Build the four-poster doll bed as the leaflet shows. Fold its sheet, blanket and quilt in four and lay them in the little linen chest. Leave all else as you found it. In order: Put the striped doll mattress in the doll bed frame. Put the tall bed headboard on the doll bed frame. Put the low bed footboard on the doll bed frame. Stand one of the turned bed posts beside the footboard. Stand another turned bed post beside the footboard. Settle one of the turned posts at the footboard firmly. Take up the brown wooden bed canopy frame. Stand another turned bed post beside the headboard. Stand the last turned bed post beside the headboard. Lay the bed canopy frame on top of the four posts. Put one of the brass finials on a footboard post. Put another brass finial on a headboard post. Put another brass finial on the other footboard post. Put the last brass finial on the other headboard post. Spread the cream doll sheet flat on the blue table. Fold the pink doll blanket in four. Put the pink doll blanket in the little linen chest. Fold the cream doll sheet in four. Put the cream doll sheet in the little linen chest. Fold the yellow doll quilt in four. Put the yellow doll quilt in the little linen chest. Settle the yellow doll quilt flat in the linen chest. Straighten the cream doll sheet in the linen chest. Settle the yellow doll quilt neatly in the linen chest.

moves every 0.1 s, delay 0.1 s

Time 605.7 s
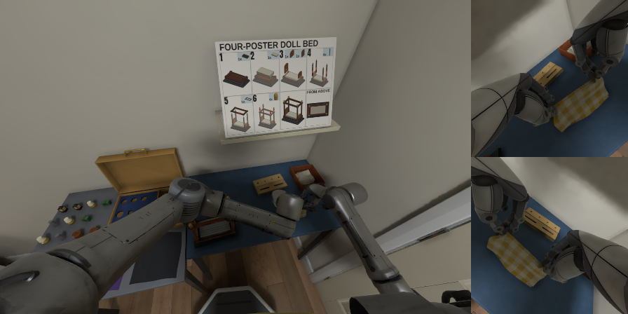C546 R586680345494599491467507594000t519550632i526560635m507557634r489546560e605640241 L553680340508599493501493400000t519449631i526437636m506442634r489453560e461608310 E496545

R497501509498500499500t501515493 L497502509498500500500t501487494
R497502509t501515493 L497501509t501487494e502493504
R498502509498500500500t501515493 L498502509498500499500t501487494e503490506
R498503508498500500500t501515493 L497503508498500499500t501487494e503490506
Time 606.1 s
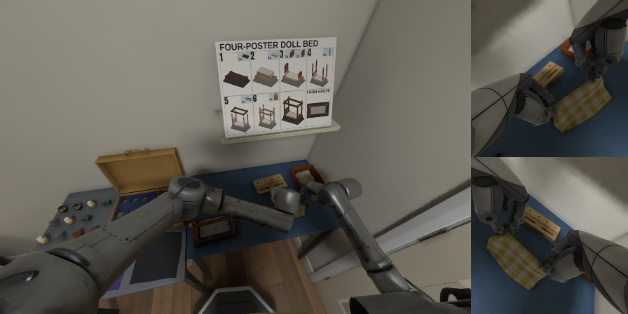C546 R585681349495599488467510594000t519550632i526560635m507557634r489546560e605640246 L552681344509599491501491400000t519449631i526437636m506442634r489453560e462606312 E496545

R498503508498500499500t501515493 L497504507498500499500t501487494e503493504
R497505507498500499500t501515493 L497504507498500500500t501487494e503496502
R498505506t501515493 L498505506498500500500t501487494e504499500
R498506506498500499500t501515493 L498506506498500499500t501487494
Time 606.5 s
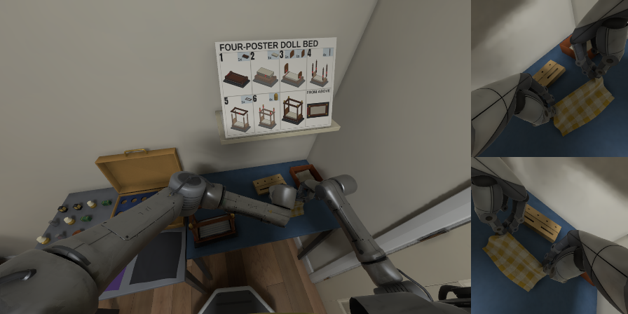C546 R585683352495599485467513594000t519550632i526560635m507557634r489546560e604639250 L552683346509599487501487401000t519449631i526437636m506442634r489453560e462604312 E496545

R498506505t501515493 L498506505t501487494
R498506505498500500500t501515493 L498506505498500499500t501487494
R498506504t501515493 L498506505t501487494
R498506504499500500500t501515493 L498506504499500500500t501487494
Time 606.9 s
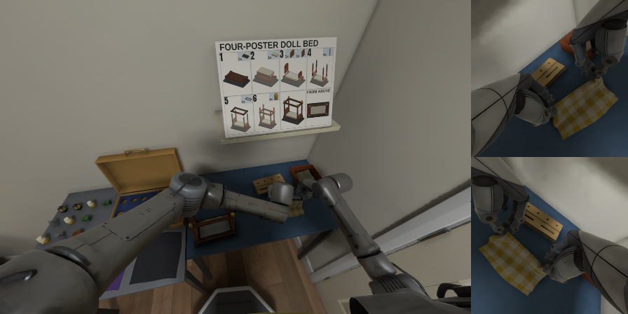C546 R584686355495598482467515593000t519550632i526560635m507557634r489546560e603639254 L551686349510598485501484401000t519449631i526437636m506442634r489453560e463605312 E496545

R498507504t501515493 L498507503t501487494
R499506504500500499500t501515493 L498507503t501487494
R499506503499500499500t501515493 L498506503t501487494
R498506502t501515493 L498506502499500500500t501487494
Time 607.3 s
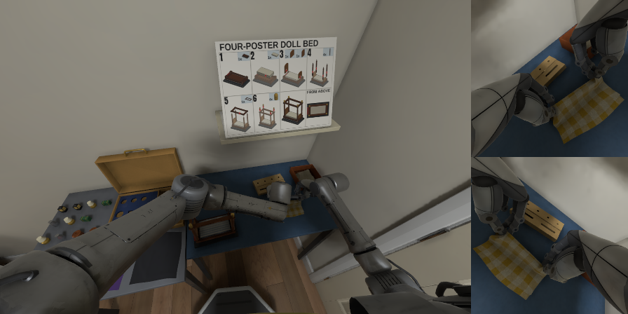C546 R584689356496598481468517593000t519550632i526560635m507557634r489546560e602639256 L551689351510598484501484401000t519449631i526437636m506442634r489453560e464606311 E496545

R498506501t501515493 L499506501t501487494
R499505501t501515493 L499505501t501487494
R499504501t501515493 L499505501t501487494
R499504501t501515493 L498505501t501487494
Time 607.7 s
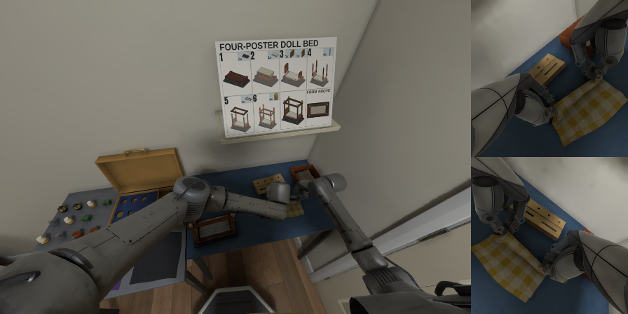C546 R584692357496598481467517593000t519550632i526560635m507557634r489546560e601640257 L551692352509598483501483401000t519449631i526437636m506442634r489453560e465607309 E496545

R499504500t501515493 L498504500t501487494
R499502500t501515493 Lt501487494
Rt501515493 Lt501487494
Rt501515493 Lt501487494
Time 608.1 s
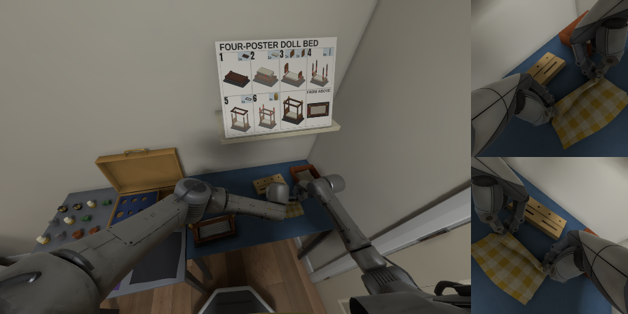C546 R584694358496598481468517593000t519550632i526560635m507557634r489546560e600640257 L550694352509598483501483401000t519449631i526437636m506442634r489453560e466608309 E496545

Rt501515493 Lt501487494
Rt501514494i498489496 Lt500488495m500507497
R499499500t500506497i498494497m500497498r500499503 L499499501t499495498i498508497m500503498r500502503
R499499502t499496501i499499499m500502500r500499506 L499499502t498506502i499503499m501498501r500503507
R498498503t498486502i500505500m500508501r500496508 L499499503t497516503i499496500m501492502r500500508
R498498503t498488503i500502501m500506502r500498508 L498499503t498513503i499499500m501495502r500502507
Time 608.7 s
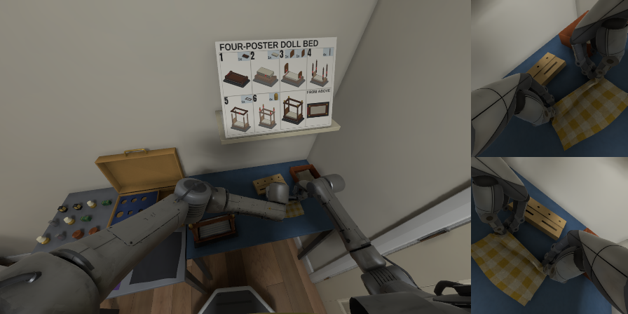C546 R584694359496598481468517593000t518548632i525560635m507558634r489545565e600640258 L550694353509598483501483401000t518453632i526438635m506440634r489456565e466608309 E496545

R498499502t498488502i500505501m500507501 L498498503t498511501i500495500m500494500r500501505
R499499502t499492500i500506500m500506500 Lt499508500i500494500m500494500
Rt499491500i500509500m500509500 L499498500t499509500i500491500m500491500r500500501
Rt499492500i500509500m500508500 Lt499507500i500492500m500492500
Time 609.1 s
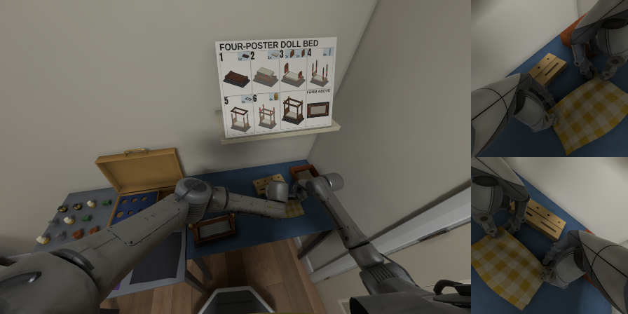C546 R583694360496598481468517593018t516533634i526567635m507568635r489543571e600639260 L550693354509598483501483401020t516468634i525431635m507431635r489456571e466607309 E496545

Ri500506500 L499499499
hold
Rm500501500
hold
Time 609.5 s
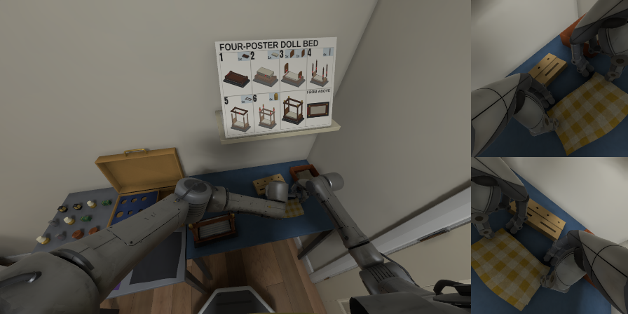C546 R583694360496598481468517593032t515527634i526575636m507575635r489543571e600639260 L550693354509598483501483401032t515473634i525425635m507425635r489457572e466607309 E496545

R499497499t500499500i500501500m500501500 L499497499
R499491499502498499500 L500492499501501501500
R498485498504495498500t500498500i500502500m500502500 L499485498503503502500e498490507
R496483496504491498500t500498500i500502500m500502500 L498477496504504503500e495486511
R495484495504487498500 L496472493504504503500e491486512
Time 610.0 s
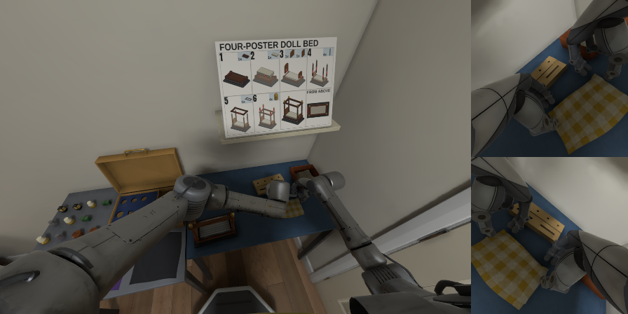C546 R583689359499599484462514591035t514525634i526577636m507577635r489543571e602639258 L550688354507599486498486401032t515473634i525425635m507425635r489457572e464604312 E496545

R494488495504484499500t500497500i500503500m500503500 L493469488504504502500e486487513
R494492495503483500500t500498500i500502500m500502500 L490468484504503502500e482486513
R494494494503482501500t499496500i500504500m500504500 L488466481503503502500
R493495494503482501500t500498500i500501500m500501500 L488466480503503502500
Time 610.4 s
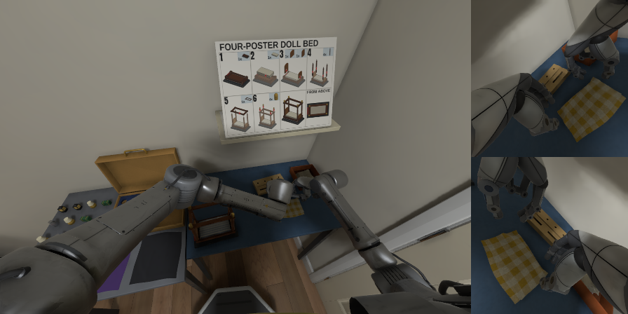C546 R581686358503599490441510580041t514522634i526580636m507580635r489543571e608635258 L547675348503600492494492400032t515473634i525425635m507425635r489457572e457599317 E496545

R493495494503482501500t499496500i500503500m500503500 L487467480503503502500
R493495494503482501500t500499500i500501500m500501500 L485469479503503502500e485485510
R493496494503482501500t499496500i500504500m500504500 L483470478502503502500
R492498494502482501500t500499500i500501500m500501500 L481471478501503502500
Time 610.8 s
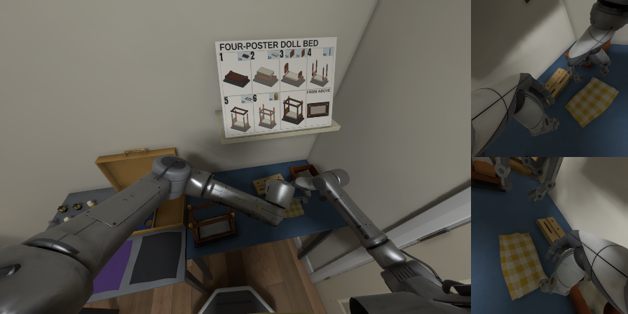C546 R578684356505600495423506563047t513519634i526582636m507583635r489543571e612632259 L541663341501600497490497401032t515473634i525425635m507425635r489457572e450593321 E496545

R492499494501482501500t499496500i500504500m500503500 L478474477501502501500
R491499494501482501500t500499500i500501500m500501500 L476476477
R490500494501482501500t500497500i500503500m500503500e501495511 L475477476500501501500e480491504
R490501493500482501500t500499500i500501500e499496512 L475478476500501501500e481490504
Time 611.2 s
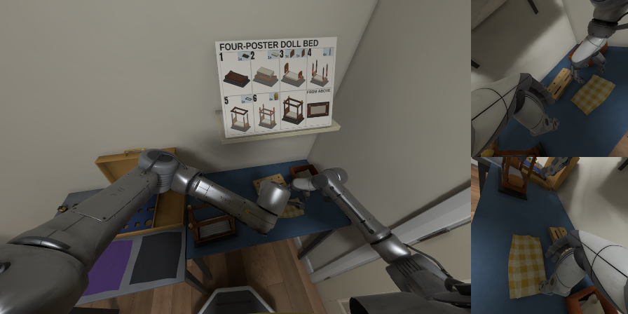C546 R575685354504600498409505541053t513516634i526585636m507585635r489543571e615629262 L532652332501600499488499401032t515473634i525425635m507425635r489457572e441590323 E496545

R490502493500482502500t500498500i500502500 L475479477e481491503
R490503494500482502500m500501500 L476481478500501500500e482493502
R490504494500482501500m500501500 L479483481
R490504494500482501500t500499500i500501500m500501500 L483486484501501501500
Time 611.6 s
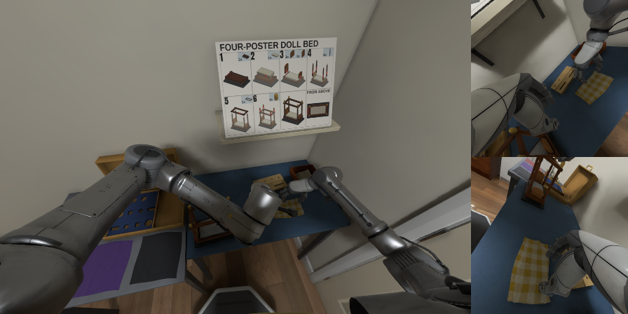C546 R571686352503600500401503517056t513515634i526587636m507587635r489543571e615627267 L522645324501600500486500401032t515473634i525425635m507425635r489457572e433587324 E496545

R490504494500482501500t500499500m500501500 L487489488
R491506494500483501500 L491492490
R492509495500485501500
R494512496500488500500
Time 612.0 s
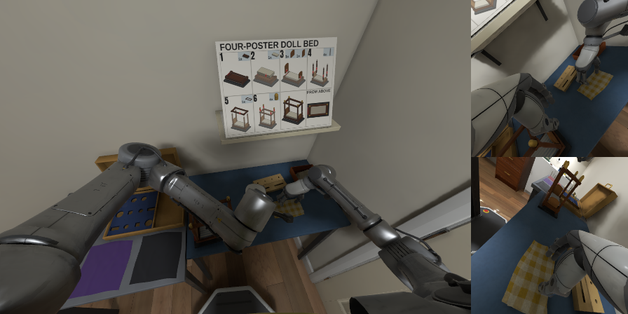C546 R567689350501600500400501492058t513514634i526588636m507588635r489543571e613626272 L519641320500600500486501401032t515473634i525425635m507425635r489457572e431586324 E496545

R496513498500492500500
R498510499500496500500 L499499499
R499505499
hold
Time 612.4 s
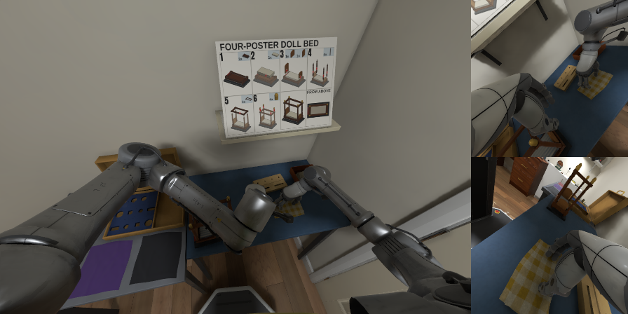C546 R567694350501600500401501485058t513514634i526588636m507588635r489543571e611627274 L519641320500600500486500401032t515473634i525425635m507425635r489457572e431586324 E496545

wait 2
R499499499
R499500499
R499501499
R499501499
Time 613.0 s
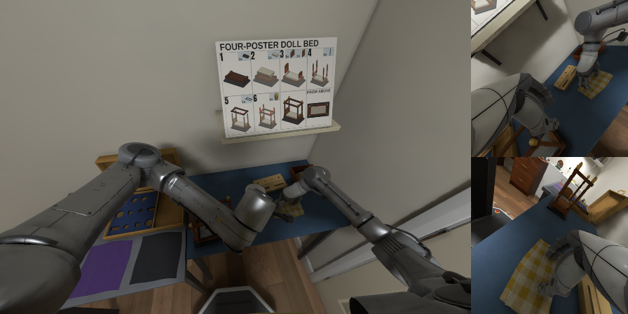C546 R567694350501600500401501485058t513514634i526588636m507588635r489543571e611627274 L519641320500600500486500401032t515473634i525425635m507425635r489457572e431586324 E496545

R499500499
R499500499
R499501499
hold
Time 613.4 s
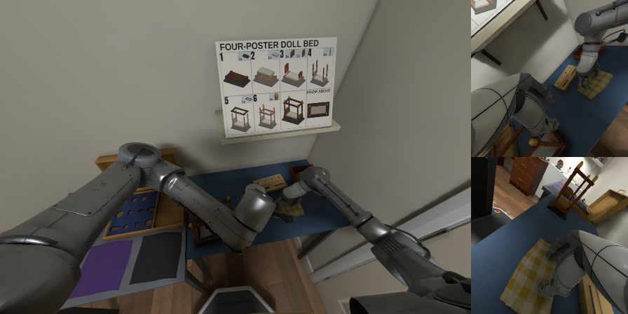C546 R567695350501600500401501485058t513514634i526588636m507588635r489543571e611627274 L519641320500600500486500401032t515473634i525425635m507425635r489457572e431586324 E496545

R500500499
R500501499
hold
hold
R500502499t500501500
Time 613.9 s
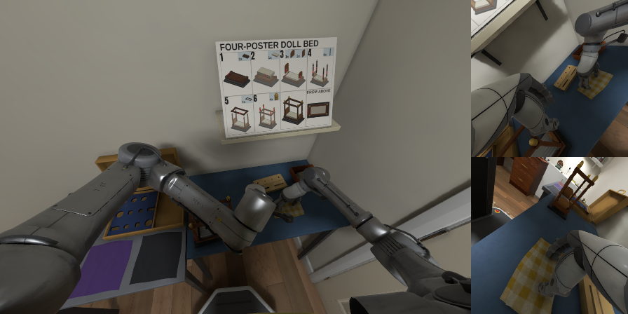C546 R567695350501600500401501485058t513514634i526588636m507588635r489543571e611627275 L519641320500600500486500401032t515473634i525425635m507425635r489457572e431586325 E496545

Rt500505500i500497500m500498500r500500499
R501502499t501512499i499494500m500495500r500500497
R502502499t501519497i499490499m500491498
R503502499t502522495i499487498m500488497r500500497
R503502500t501515496i499488498m500490498r500500497
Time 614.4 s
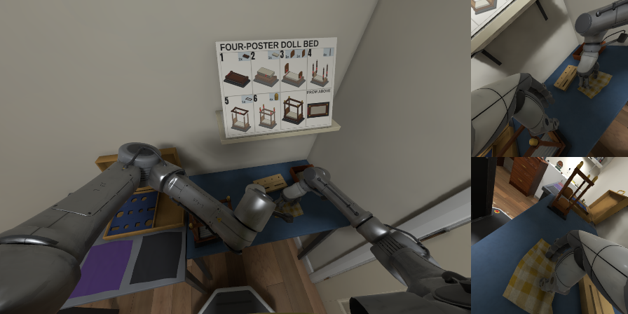C546 R567696350500600500401500485035t515529633i525581635m507581634r489543568e611627275 L519641320500600500486500401032t515473634i525425635m507425635r489457572e432586325 E496545

R503502500t499504499i500494499m500495500r500500497
R503502499t498497502i500498501m500498501r500501497
Rt498495502m500500501
R503502499t498493502i501502501m500502501r500500501
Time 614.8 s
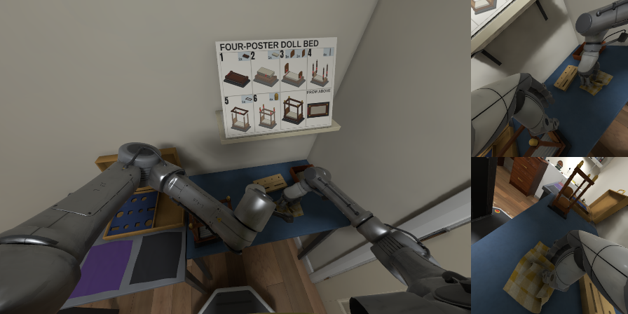C546 R568696350500600500401500485021t516536632i525573634m507573633r489544564e611627275 L519641320500600500486500401032t515473634i525425635m507425635r489457572e432586325 E496545

Rt498492502i501503501m500502502r500499505
R503503499t498492502i501503501m500503502r500499506
R503503498t499496501i500501501m500500501r500500505
R503503498t500501500i500501500
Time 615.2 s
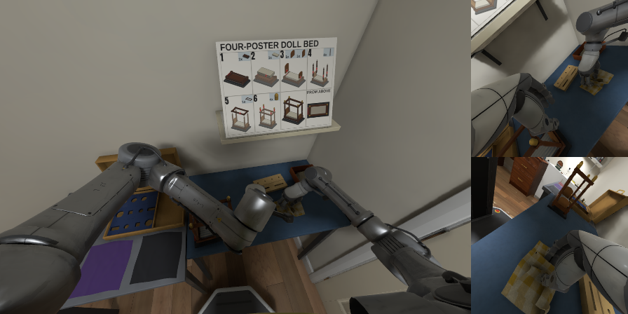C546 R569696351500600500401500485031t515528634i525575635m507576635r489543570e611626275 L519641320500600500486500401032t515473634i525425635m507425635r489457572e432586325 E496545

R503503499t501508499i500498500m500497499r500500499
R503503499t501516496i500494499m500493498r500500497
R503503499t502520494i499490498m499491497r500500497
Rt501516495m499492498r500500497
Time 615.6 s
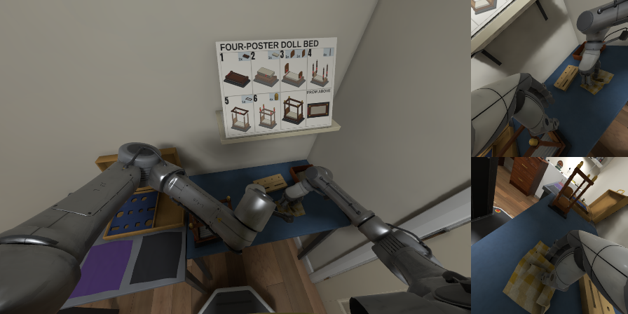C546 R570696351500600500401500485015t517540631i525572634m507570633r489544569e612626275 L519641320500600500486500401032t515473634i525425635m507425635r489457572e432586325 E496545

R502501499t500509497i499494499m500494499r500500497
R502501499t499505499i500496500r500500497
R502502499t499504499i500496500m500496499r500501497
R502502499t499506498i500495499m500496499r500501497
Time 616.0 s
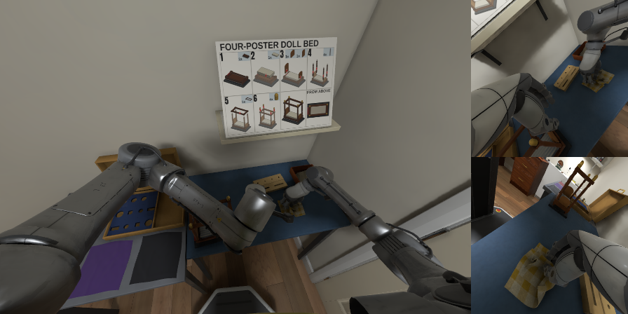C546 R571696351501600500401501485000t519549629i524565633m507564632r489544565e612626275 L519641320500600500486500401032t515473634i525425635m507425635r489457572e431586325 E496545

R502502498t499507498i500494499m500495499r500501497
R503502499t499507498
R503503499t500508497i499493499m500495498r500501498
R503503499t500509497m499494498
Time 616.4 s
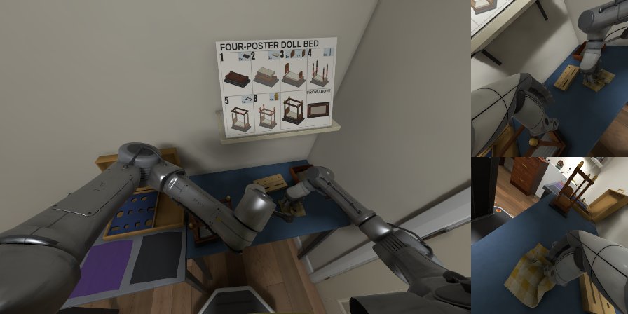C546 R572696351501600500401501485000t519549630i525565634m507563633r489545562e612626276 L519641320500600500486500401032t515473634i525425635m507425635r489457572e432586325 E496545

R502503498t500509496i499493498r500502499
R503503499t500510496i499492498m500494498
R503503499t500510496
R503503499t500510496m500494497
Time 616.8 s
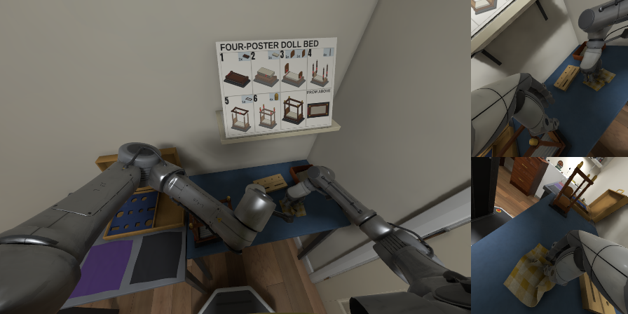C546 R573696351500600500401500485000t519549630i525564634m507562633r489547560e612625276 L519641320500600500486500401032t515473634i525425635m507425635r489457572e432586325 E496545

R503503498t500511496
R502502498t500511495i499492497m499493497
Rt500511495
Rt500511495i499491497
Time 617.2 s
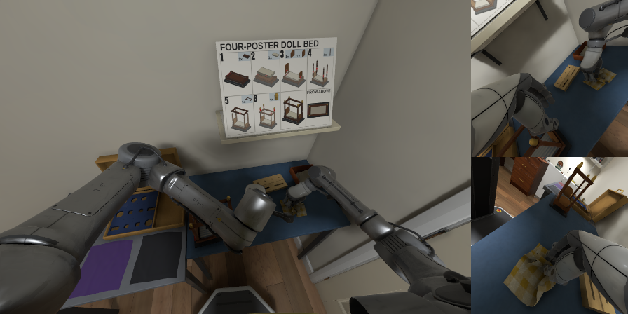C546 R574696351500600500401500485000t519549630i525564634m506562633r489547560e613625275 L519641320500600500486500401032t515473634i525425635m507425635r489457572e432586325 E496545

Rt500511495
Rt500511495
Rt500511495
Rt500508497i499493498m500495498
R499502498t499505499i499495499m500497499
Rt499503499
R498503498t499499501i500498500m501499500r500498503
R498502498t498491502i501502501m501503501r500497507
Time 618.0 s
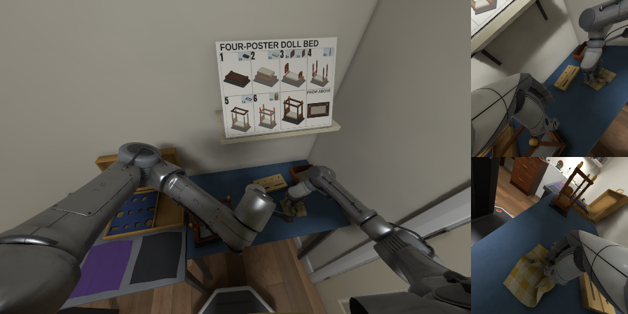C546 R573696351501600500401501485000t518548631i525563634m506561634r489547560e612625275 L519641320500600500486500401032t515473634i525425635m507425635r489457572e432586325 E496545

R497502498t497486502i501506501m501507501r500500507
Rt498489502i501505501m500505501r500498507
R497502498t498489502i501509502m500507502r500499505
R497502497
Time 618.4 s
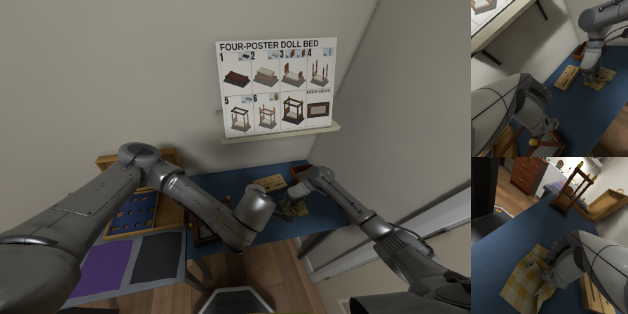C546 R573696351501600500401501485012t516536633i525564634m507566634r489544570e612626275 L519641320500600500486500401032t515473634i525425635m507425635r489457572e431586325 E496545

R496503497t498489501i500511502m500509501r500500501
Rt499494500i500508501m500506501
R497503498t499492500i501511501m500508501
R497503498t499495500i501509501m500505501
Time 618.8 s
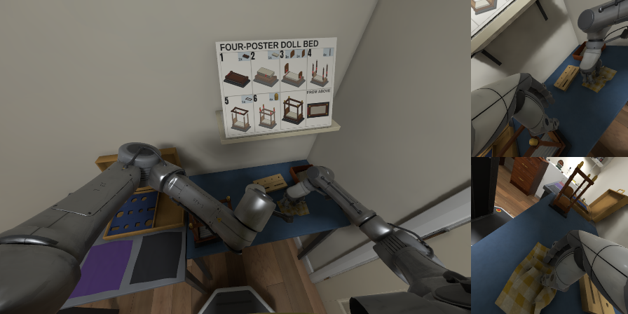C546 R572695351501600501401501485028t515527634i525571635m507572635r489544571e612626275 L519641320500600500486500401032t515473634i525425635m507425635r489457572e432586325 E496545

R496503498t499493500i501511501m500508501
hold
R496504497t499494499i500511500m500509500
R496504497t500499500i500509500m500508500
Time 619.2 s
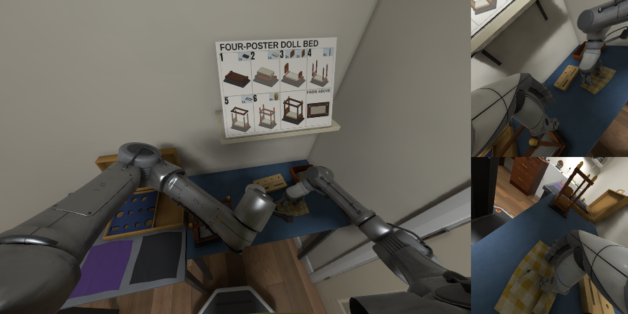C546 R571695351501600500401501485042t514520634i526579635m507579635r489544571e612626275 L519641320500600500486500401032t515473634i525425635m507425635r489457572e431586325 E496545

Ri500510500m500508500
R497503498t500499500i500510500m500508500
R496503498
R496502498t499495500i501508501m500507501
